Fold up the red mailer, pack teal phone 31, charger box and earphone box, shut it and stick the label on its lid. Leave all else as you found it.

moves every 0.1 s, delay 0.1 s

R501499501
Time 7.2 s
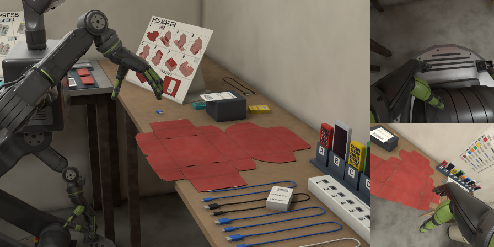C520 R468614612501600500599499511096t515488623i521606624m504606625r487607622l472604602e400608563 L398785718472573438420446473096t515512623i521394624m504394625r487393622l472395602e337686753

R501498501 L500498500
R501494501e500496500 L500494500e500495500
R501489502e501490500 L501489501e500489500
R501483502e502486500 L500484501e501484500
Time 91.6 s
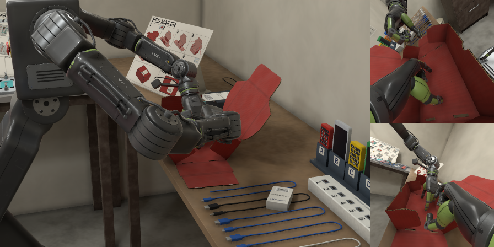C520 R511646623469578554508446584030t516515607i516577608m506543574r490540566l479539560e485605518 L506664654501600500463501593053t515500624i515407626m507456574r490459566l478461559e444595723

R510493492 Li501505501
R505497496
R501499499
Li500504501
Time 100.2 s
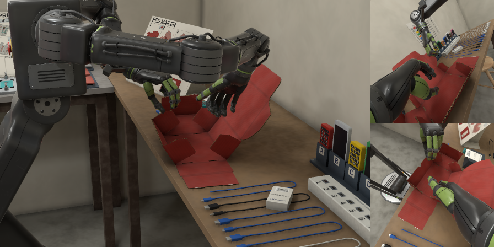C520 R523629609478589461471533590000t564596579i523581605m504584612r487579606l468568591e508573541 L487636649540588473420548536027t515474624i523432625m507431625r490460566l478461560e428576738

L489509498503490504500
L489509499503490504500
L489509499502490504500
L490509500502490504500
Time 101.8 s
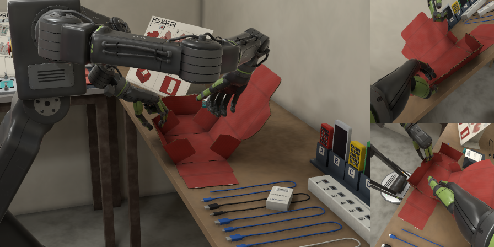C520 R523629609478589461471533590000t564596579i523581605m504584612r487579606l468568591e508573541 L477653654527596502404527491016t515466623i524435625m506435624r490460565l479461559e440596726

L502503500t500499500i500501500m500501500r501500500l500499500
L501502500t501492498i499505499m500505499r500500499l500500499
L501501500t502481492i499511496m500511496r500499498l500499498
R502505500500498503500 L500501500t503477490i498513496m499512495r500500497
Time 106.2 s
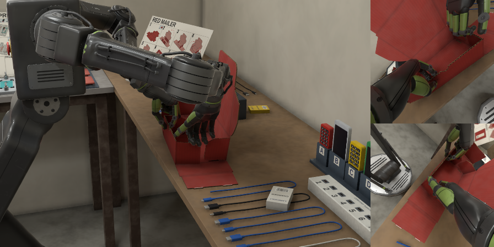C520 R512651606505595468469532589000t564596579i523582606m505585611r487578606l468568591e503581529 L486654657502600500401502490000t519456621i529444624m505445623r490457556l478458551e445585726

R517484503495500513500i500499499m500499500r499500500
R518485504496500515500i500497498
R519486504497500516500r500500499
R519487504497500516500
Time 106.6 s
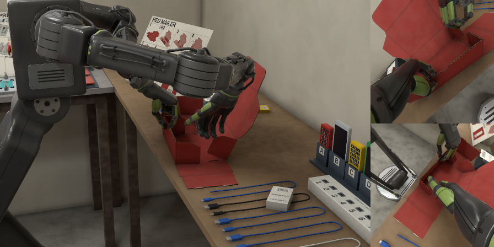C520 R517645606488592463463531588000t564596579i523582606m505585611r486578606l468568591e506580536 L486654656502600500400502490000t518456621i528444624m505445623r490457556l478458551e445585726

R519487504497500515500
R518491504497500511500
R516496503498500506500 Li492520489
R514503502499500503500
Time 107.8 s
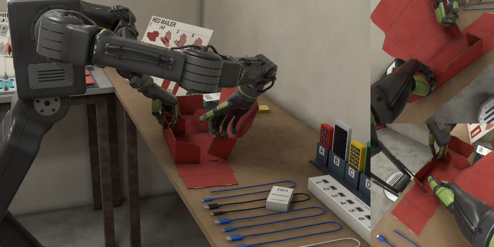C520 R526645608476589460460528587000t564596579i523581605m505584610r487578605l468568591e508581547 L485654656502600500400502491000t517455621i521443624m505445623r490457556l478458551e445585726

R487503497502500492500
R487503497502500492500r500500501 Li497518491
R487503497501500492500
R488504497501500492500 Li494519491
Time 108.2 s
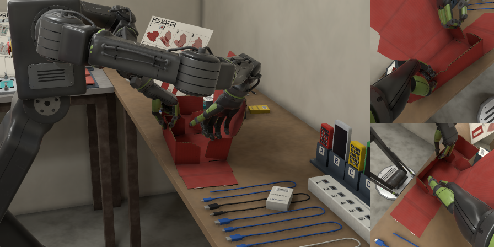C520 R520647607489592463464531588000t564596579i523581605m505584611r487578606l468568591e506580539 L486654656502600500400502491000t518456621i528445623m505446623r490457556l478458551e445585726

R488505497502500492500 Li491519490
R488506497502500493500r500501500e497497489
R489506498501500493500 Li497518491
R490506498501500492500 Li500516492
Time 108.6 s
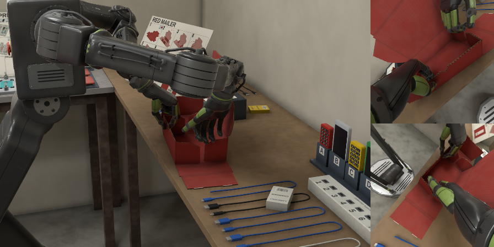C520 R516649606500594465468533589000t564596579i523581605m505584611r487578606l468568591e505579533 L485654656502600500400502491000t516456621i520444623m505445623r490457556l478458551e445585726

R490507498501500492500
R493506499501500494500 Lt501471483i502515493
R496505499501500496500r500502501 Li498517492
R498505499501500496500
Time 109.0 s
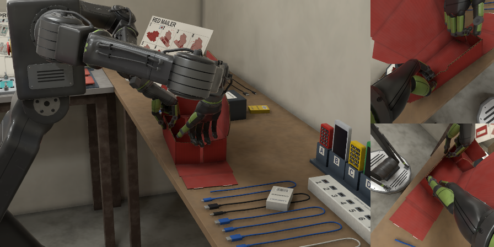C520 R513651606509594467471534589000t564596579i523580605m505584611r487578605l468568591e503579530 L485654656502600500400502491000t517456621i523444623m505445623r490457556l478458551e445585726

R499506499500500496500i500501500
R499506498
hold
Ri500503502 Lt499472484
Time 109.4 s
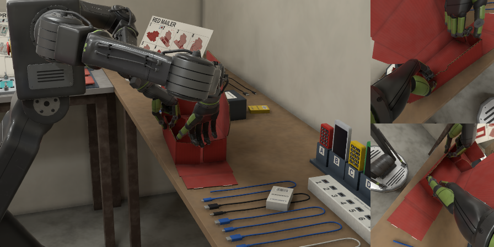C520 R513652606514594470473533590000t564596579i523578604m505584611r487578605l468568591e503579529 L486654656502600500400502491000t517456621i521444624m505445623r490457556l478458551e445585726

Rr499502502
Ri500504502m499500499 Lt499478489i499513494m500511494
R499506498i501504502 Lt499492497i500505498m500504498
R499508498r499503501 Lt500501500i500499500m500499500
Ri501504502 Lt500503500i500497500m500497500
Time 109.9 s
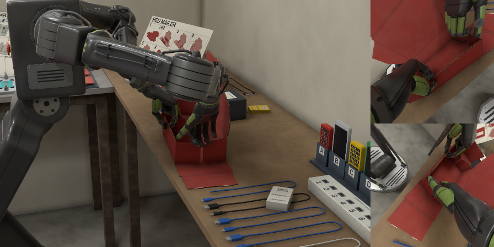C520 R513652606514594470473533590000t564596579i522579604m505584611r487578606l468568591e503579528 L486654656502600500400502491000t517456621i520443624m505445623r490457556l478458551e445585726

Rm499501500 Lt500505500i500496500m500496500
Ri502505503r499503502 Lt499512502i501491501m500492501r500501502l500502504
L500496500t499514502i502489501m500490501r500502506l500501503
Ri502506503m499500501 L500480500t499516502i502490501m501489501r500501505l501502506
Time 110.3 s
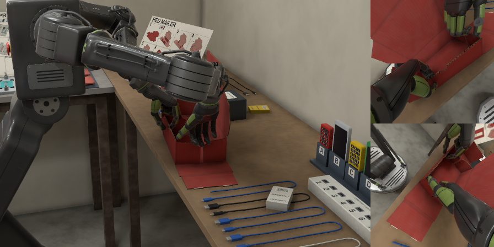C520 R513652606514595471473532591000t564596579i522579604m505584610r487578605l468568591e503579528 L485654656502600500400502491009t517462622i521437624m505439623r490458557l478459552e445586726

L501464501t499510501i502496500m501494501l501500503e502478505
R499508497 L505463505499502498500t499518501i501487500m501485501r500500502l500500503e496474509
L510472509498504497500t499526501i501476501m500475501r500500502l500500502
Ri502505502 L515478513497506495500t500532499i500468499m500467500r500500502
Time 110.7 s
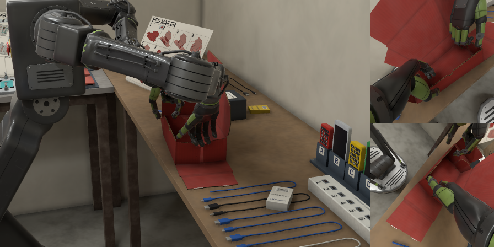C520 R513652606514595471473531591000t564596579i523580605m505584611r487578606l468568591e503580528 L486643657503600499400503492038t515479624i523426625m506426625r490459562l478460557e444578729

Rr499504502 L519481515496509493500r500500502
Ri503505502 L518485516494510492500t500513498l501500501
L515489516494511491500r500500501
L511492516494511490500r500501501
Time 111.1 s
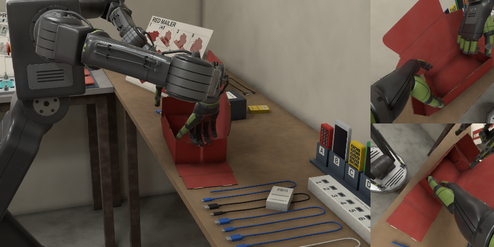C520 R513652607514595471473531591000t564596579i523580605m505584611r487578606l468568591e503579528 L494635662512599492401512503096t515511623i524395624m506394625r490459564l478460558e434573736

Rr498504502 L508493517494511490500l500501501
L505494519493511491500r500501501
Ri503504501 L502495519493511491500
L501495520494511491500
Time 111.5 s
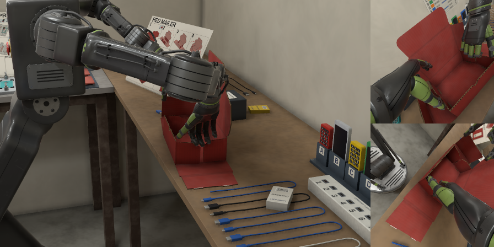C520 R513652607514595471473531591000t564596579i523581605m505584611r487578606l468568591e502579528 L498632670523595481405526518096t515513623i524394624m506394625r490460566l479461560e419571741

L499494520494511491500
L498493520493511491500
Ri502503501 L497494520493511491500
Rr499505502 L497495520494511491500
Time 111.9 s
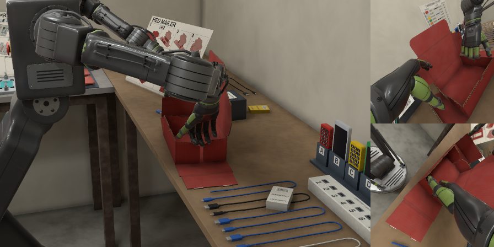C520 R513652607514595472473531591000t564596579i523581605m505584611r486578606l468568591e502579528 L498629678531589468414541530096t515513623i524394624m506394625r490460566l478461560e407570743

L497496519494512490500
L496497518494512491500
L495499516493511491500
Ri502503502 L496500514493511491500
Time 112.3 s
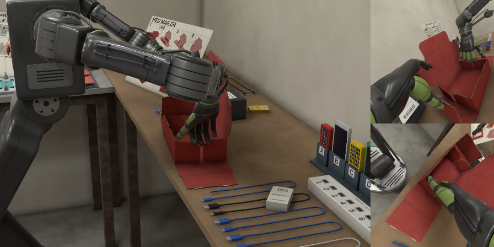C520 R513652607514595471473531591000t564596579i523581605m505584611r486578606l468568591e502579528 L497627686537581454427556539096t515513623i524394624m506394625r490460566l478461560e403567744

L496503513494511491500
L497504511494512491500
Rm500499500r500505502 L497506509494512491500
L497509506494511491500
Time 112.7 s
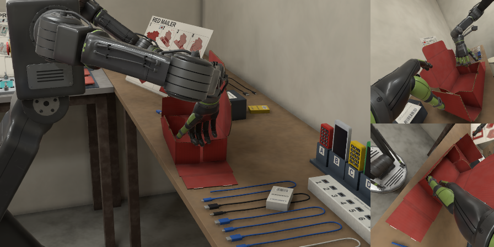C520 R513652607514595471473531591000t564596579i523580605m505585611r486578606l468568591e502579528 L495628692539571441442569544096t515513623i524394624m506394625r490460566l478461560e405570744

L498512504494511491500
L499515501494511491500
Rr498504502 L500518498494511491500
L501522495494511491500
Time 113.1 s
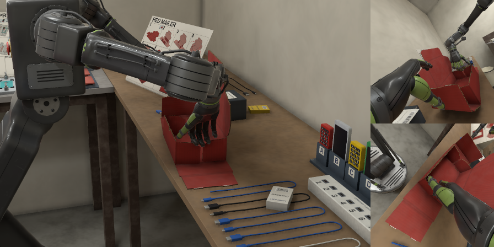C520 R513652607514595471473532591000t564596579i523580605m505584611r488579606l468568591e502579528 L495633694537560429460579546096t515513623i524394624m506394625r490460566l478461560e414577742

Rr498503502 L502525492494512491500
L502529488494512491500
Ri501503502 L503529486494510492500
L503518485496506495500
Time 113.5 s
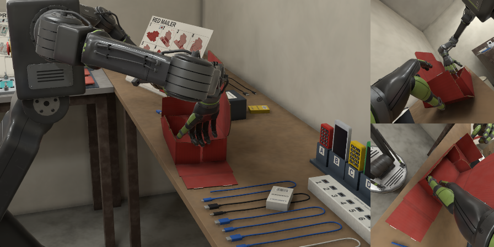C520 R513652607514595471473532591000t564596579i523580605m505584611r488579606l468568591e502579528 L495644691531548418480588544096t515513623i524394624m506394625r490460566l478461560e428590734

Rr497503502 L502503485
L502494488
Ri502504501 L502490489
Rr498502502 L502486487502500501500
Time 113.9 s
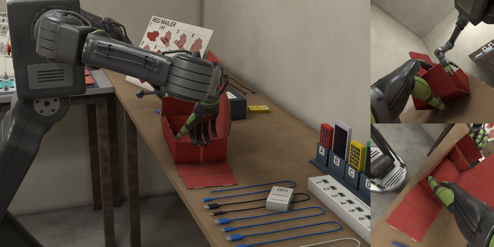C520 R513652607514595471473531591000t564596579i523580605m505584611r487579606l468568591e503579528 L496647685529543415486590541096t515513623i524394624m506394625r490460566l478461560e433596729

L503484485503500501500t500499500m500501500
Rr498503502 L503485484504500501500
L503488483504500501500t500497501i500505502
L502493486504500501500t500495502i500502501m500502500
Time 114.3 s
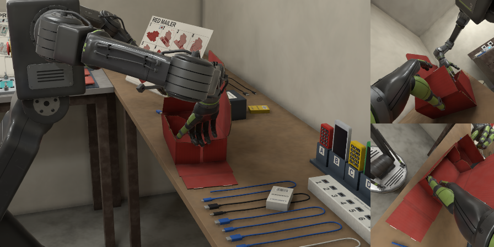C520 R513652607514595471473532591000t564596579i523580605m505584611r487578606l468568591e502579528 L497642680528546416485589544096t515514622i524394624m506394625r490460566l478461560e431590733

L502497489503500501500i500504501m500504500
L501499491503500501500t500490503i500505501m500504501r500500499l501500499
L501499491503500501500r500500498l501499498
Rr498504502 L501499494t500491502i500504500m500503500r500499498
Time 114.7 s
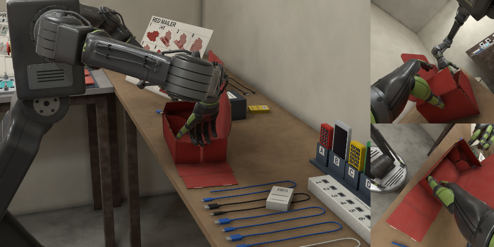C520 R513652607514595471473532591000t564596579i523580605m505584611r487578606l468568591e502579528 L498640674527552419484586549095t515509624i523400626m506398625r490460566l479461560e431587734

Lt500502499i500498499m500500499r500500501l500500501
hold
Lt500504499m500499500
Rr499504503 Lt501502500
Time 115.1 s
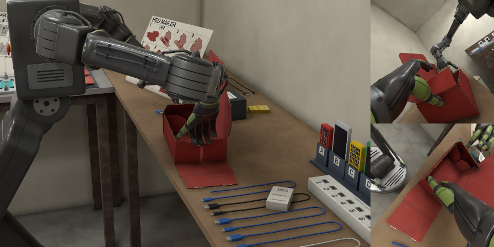C520 R513652607514595471473532591000t564596579i523580605m505584611r487578606l468568591e502579528 L499640673527553420483585551093t515507624i523400625m506399625r490460566l479461559e431587734

Ri503503502 Lt501500500
Rr499505503
L501500499t501497501
Rr498505502
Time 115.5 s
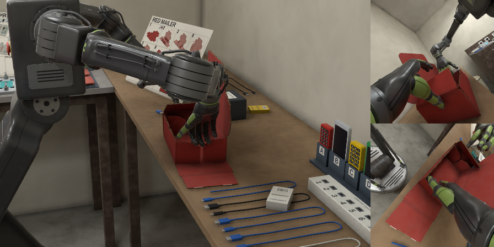C520 R513652607514595471473531591000t564596579i523580605m505584611r487578606l468568591e503579528 L499640673527553420483585550096t515511623i523399625m506399625r490460566l479461560e431587734

Lt500496501
hold
Ri502504501
hold
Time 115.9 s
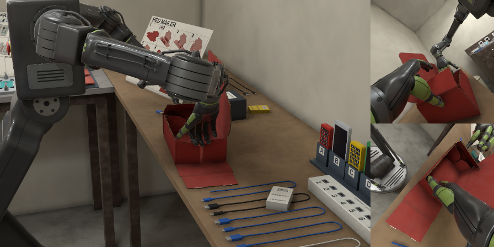C520 R513652607514595471473531591000t564596579i523580605m505584611r487579606l468568591e502579528 L499640673527553420483585550094t516508624i523399625m506399625r490460566l479461560e431587734

Rr497503502 L500500498500501500500t499495501i500503501m500502500
L500501498500502500500t500491502i500505501m500504500r500500498l500500498
L500502497501503500500
L500503497501503500500t500493501i500503500m500503500r500499498
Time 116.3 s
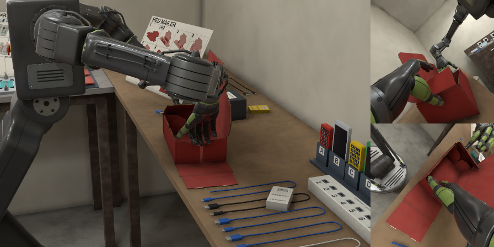C520 R513652607514595471473531591000t564596579i523580605m505584611r487579606l468568591e502579528 L499641673526553419484585551087t516504625i523403626m506402625r490460565l479461559e432587733

L500502497501503500500t500495500i500502500r500499498l501499499
Ri501504502 L500502497501503501500t499496500m500502500
L500503497501503501500t500496500i500502500m500502500l500500499
L500503497501503500500t500496500i500502500m500503500
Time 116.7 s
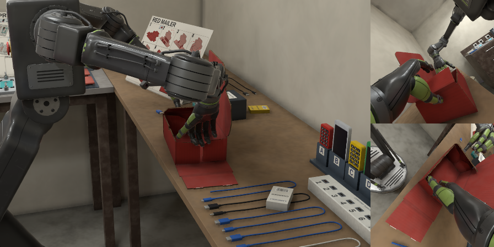C520 R513652607514595471473531591000t564596579i523580605m505584611r486578606l468568591e502579528 L499642672522555419486584553080t515500625i523405626m506404625r490459563l479460557e434588732

Ri502504502r498503502 L500503497501503500500t500496500i500502500
L500503497500502500500t500496500i500502500m500502500
Rr499503502 L500504498499501500500t500496500i500503500m500502500
L499505498498501499500t500496500i500503500m500503500e506505495
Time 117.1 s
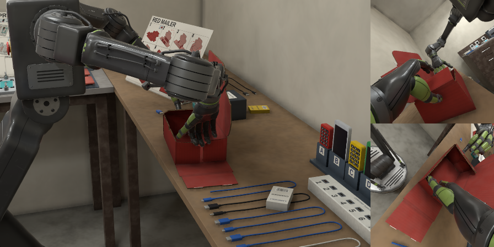C520 R513652607514595471473531591000t564596579i523580605m505584611r486578606l468568591e502579528 L499644672519556419487583554074t515496625i523408626m506407625r490459563l478461557e436588731

L500506498
L500506497498500500500
Rr498504502 L500506497499500500500
L500506497500500500500
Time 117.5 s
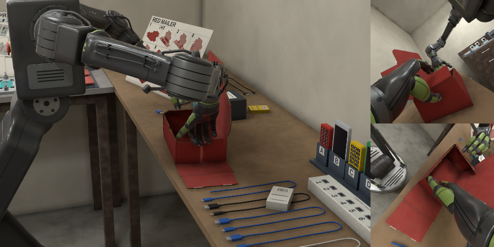C520 R513652607514595471473532591000t564596579i523580605m505584611r487578606l468568591e503579528 L498646672518554418488584552067t515493625i523411626m506409625r490459563l478461557e438590729

L500505497
Ri502504501 L500503497500500500500
L500502496504500501500
L500503494511500503500
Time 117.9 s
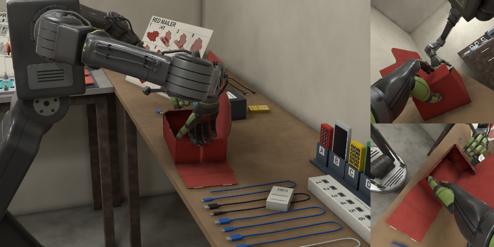C520 R513652607514595471473532591000t564596579i523581605m505584611r487578606l468568591e503579528 L499648672518555419488583554067t515492625i523411626m506409625r490459563l478461557e438591729

L500504494516500503500
Ri502503501 L501503494517500503500t500496500i500504500m500503500
L501503496516500503500
L500503498515500503500m500503500
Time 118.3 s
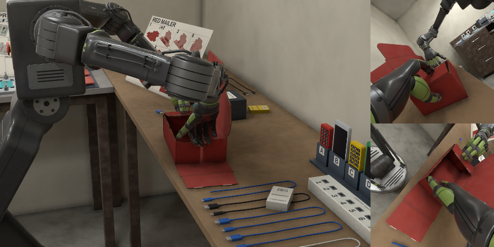C520 R513652607514595471473531591000t564596579i523581605m505584611r487578606l468568591e502579528 L499650671515573433484569571065t515491625i523413626m506411625r490459563l478461557e438584731

L500503498514500503500t500496500i500503500m500503500
L500503498514500503500i500504500m500503500
Ri502502502 L500503499513500503500t500496499i500504499m500504499e502487501
L500502499512500503500t500496499i500505499m500504499
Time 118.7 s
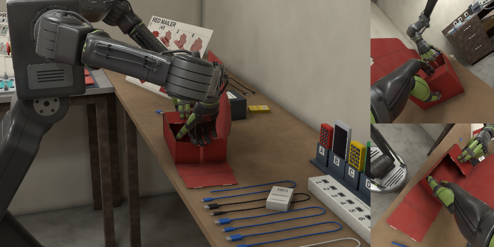C520 R513652607514595471473532591000t564596579i523581605m505584611r487578606l468568591e502579528 L499652671512584447482554582058t515488625i523415626m506414625r490459563l478461557e439576732

L500502500510500502500t500495499i500505500m500505500e502491500
Rr498505502 L500501500509500502500t500495499i500505500m500505500
L499501500509500502500t500495500i500505500m500505500e501492500
Ri502504502 L500501500509500502500t500496500i500505500m500504500
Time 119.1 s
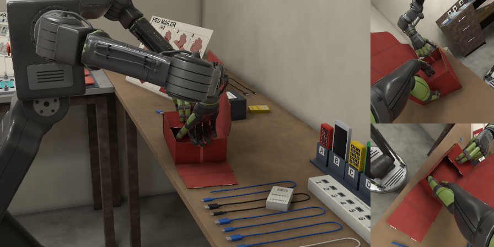C520 R513652607514595471473532591000t564596579i523579605m505584611r487579606l468568591e502580528 L499654671508592463480538590045t515482624i523422625m506420625r490459563l478461557e440572732

L500501501508500501500t501496500i500504500m500504500
L499501502506500501500t500496500i500504500m500504500e502494499
Rr498503502 L499501503505500501500t500495500i500504500m500504500
Ri502505502 L499501504504500501500i500505499e498499501
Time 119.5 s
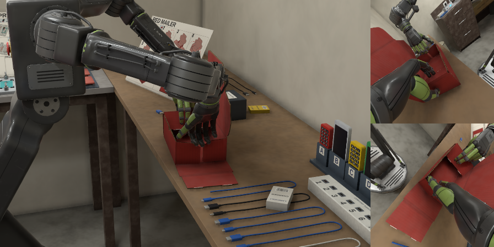C520 R513652607514595471473531591000t564596579i523579605m505584611r487579606l468568591e502579528 L498654672506596472479528594040t515478624i524424625m506422625r490459563l478461557e441568732

L499502504503500501500t500498499e496501502
L498502506e497504502
L498502506502500500500m500507499e499503501
Rr499503502 Lt500499500m500506499
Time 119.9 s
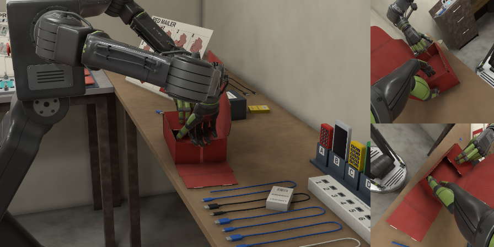C520 R513652606514595472473531591000t564596579i523580605m505584611r487579606l468568591e502580528 L498654673506597475479526594039t515475623i524423625m506420626r490459563l478461557e441569732

hold
hold
hold
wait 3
Ri502504501r498503502 L499503504505500502500
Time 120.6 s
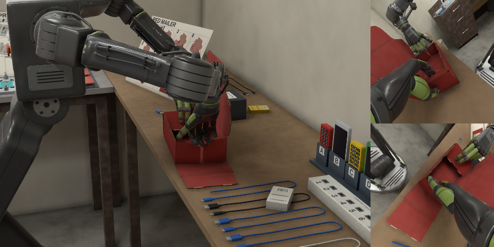C520 R513652606514595472473531591000t564596579i523580605m505584611r487579606l468568591e503580528 L498654673506597476479525595038t515475623i524422625m506420626r490459563l478461557e440569732

L499503502512500503500e510486495
L499504501517500504500
L499506501519500504500e520476485
Rr498503502 L499507502519500504500i499506500m500507499e522475481
